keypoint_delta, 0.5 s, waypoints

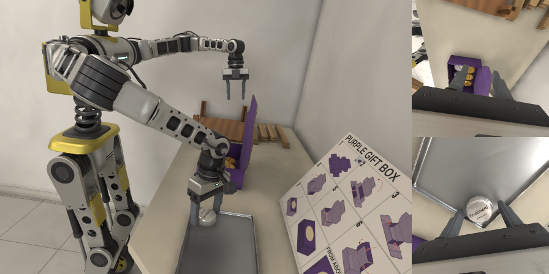R 43 445 582, 0 100 0, -71 0 -70, 74. L 153 220 1111, 12 98 -19, 98 -14 -11, 51. Base. Camera 1311, 3 35 93, 100 -10 0

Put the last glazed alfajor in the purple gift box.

R500497500486500486515500514 L500500500500500500500500500 B500500500
